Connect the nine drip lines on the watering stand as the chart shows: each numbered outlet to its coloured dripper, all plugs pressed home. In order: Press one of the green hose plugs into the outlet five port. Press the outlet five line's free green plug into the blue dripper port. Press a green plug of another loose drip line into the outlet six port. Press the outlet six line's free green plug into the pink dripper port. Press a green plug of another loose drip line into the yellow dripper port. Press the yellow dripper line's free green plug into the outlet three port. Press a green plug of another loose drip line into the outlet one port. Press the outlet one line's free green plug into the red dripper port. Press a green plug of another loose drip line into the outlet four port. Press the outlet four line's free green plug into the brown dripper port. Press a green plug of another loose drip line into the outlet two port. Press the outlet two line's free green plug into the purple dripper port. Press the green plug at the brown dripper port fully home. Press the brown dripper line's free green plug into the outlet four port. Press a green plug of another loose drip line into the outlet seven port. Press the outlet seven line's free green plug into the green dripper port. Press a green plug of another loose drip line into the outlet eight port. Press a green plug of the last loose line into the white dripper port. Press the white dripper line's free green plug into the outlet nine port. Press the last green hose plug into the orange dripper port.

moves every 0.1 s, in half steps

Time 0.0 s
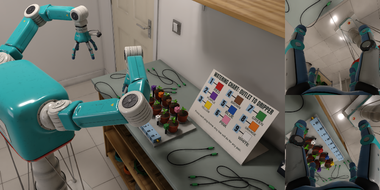C537 R494680492499600500430500571127t500427623i572500623m500572623r428500623e497639421 L425666574501600501570500429126t500573623i573500623m500427623r427500623e360625602

R498498499 L498498499
B500500497
B500500490
B500500478
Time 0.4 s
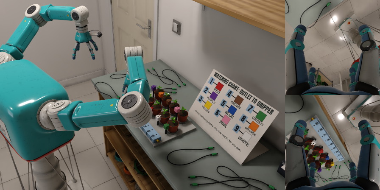C537 R494680491499600500431500572127t500427623i572500623m500572623r428500623e497639420 L427666574500600500569500428126t500573623i573500623m500427623r427500623e360625602

R498496496 L498496496 B500500467
B500498457
R500498497 B500497449
L503498500 B500496442
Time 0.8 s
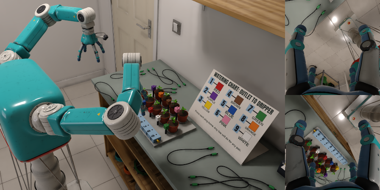C537 R493680475499600500441500581127t500427623i572500623m500572623r428500623e487639406 L437666567501600500559500419126t500573623i573500623m500427623r427500623e374625604

B500494435
B500492430
R500498497 B500490427
B501487423
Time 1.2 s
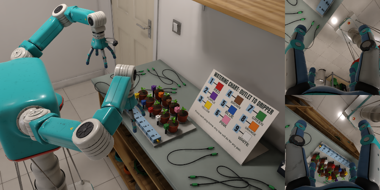C537 R487680451499600500459500591127t500427623i572500623m500572623r428500623e468639386 L452666553501600500540500408126t500573623i573500623m500427623r427500623e397625602

B500485422
L498498499 B500482425
B500479426
B501477427
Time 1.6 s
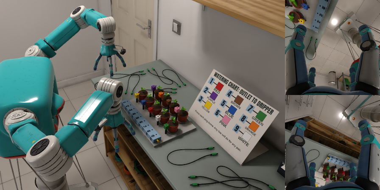C537 R475680428499600500481500598127t500427623i572500623m500572623r428500623e441639368 L464666535501600500518500402126t500573623i573500623m500427623r427500623e423625595

L501498498 B502474431
B503472435
B504470444
B504468457
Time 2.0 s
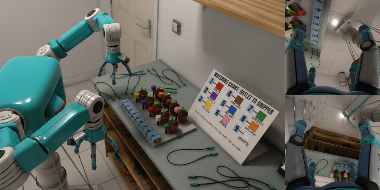C537 R462680410500600500501500600127t500427623i572500623m500572623r428500623e415639358 L472666517501600500499500400126t500573623i573500623m500427623r427500623e444625584

B504466468
R500496503 B504465474
B504464484
L499498502 B503463495
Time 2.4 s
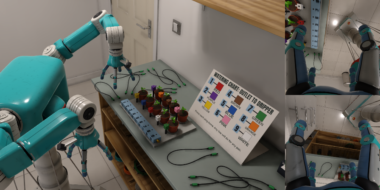C537 R458680405499600500508500600127t500427623i572500623m500572623r428500623e405639356 L475666511500600500492500400126t500573623i573500623m500427623r427500623e453625579

R497496503
hold
hold
hold
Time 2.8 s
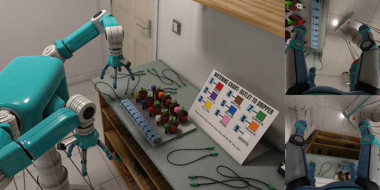C537 R458680405499600500507500600127t500427623i572500623m500572623r428500623e406639356 L475666511501600500492500400126t500573623i573500623m500427623r427500623e453625579

hold
hold
hold
hold
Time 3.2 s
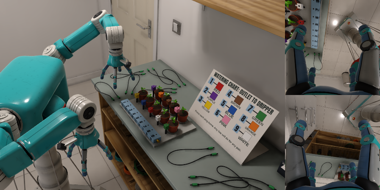C537 R458680405499600500507500600127t500427623i572500623m500572623r428500623e406639356 L475666511501600500492500400126t500573623i573500623m500427623r427500623e453625579

hold
B500500500
R499498504503498500500
R500498510506496499500
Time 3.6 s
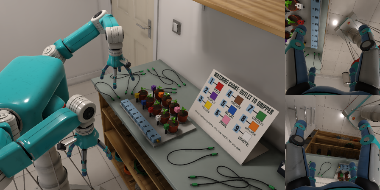C537 R457680406499600502507498600127t500427623i572500623m500572623r428500623e405639356 L474666511501600500492500400126t500573623i573500623m500427623r427500623e452625579

R503500518508492499500
R508502528513486500500
R508502538518482500500
R509502546525480498500
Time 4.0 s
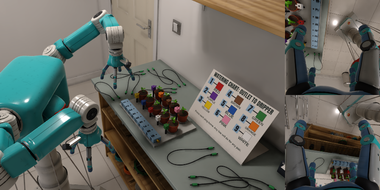C537 R459681413499599513496487599127t500427623i572500623m500572623r428500623e407640357 L475666511501600500492500400126t500573623i573500623m500427623r427500623e453625579

R512500554529478496500e512502505
R516498562532476496500e513500506
R517494571536474494500e518504507
R518490575540472489500e521512507
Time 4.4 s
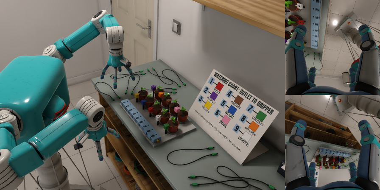C537 R463681427498593537478464591127t500427623i572500623m500572623r428500623e411641358 L475666511501600500492500400126t500573623i573500623m500427623r427500623e453625579

R522482578546474486500e521514507
R525476583550474484500e523518506
R529470584551478480500e525518508
R535464583553482476500e525514510
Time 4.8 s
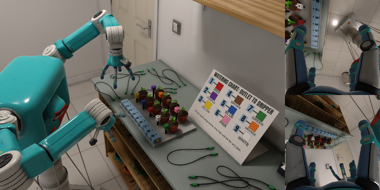C537 R469675446500574567457439567127t500427623i572500623m500572623r428500623e416644360 L475666511501600500492500400126t500573623i573500623m500427623r427500623e453625579

R540454580556486473500e527518512
R548448574555492468500e527520512
R556442564555500465500e527524512
R561438555553506461500e527526512
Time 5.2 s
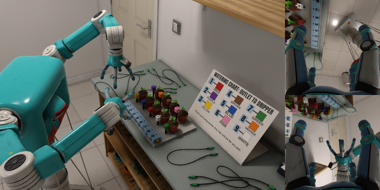C537 R481664462511540591439431538127t500427623i572500623m500572623r428500623e422648362 L475666511501600500492500400126t500573623i573500623m500427623r427500623e453625579

R562438541549510460500e525524513
R562440528543516458500e522528511
R563444515536524460500e518524510
R565450507529530462500e518524510
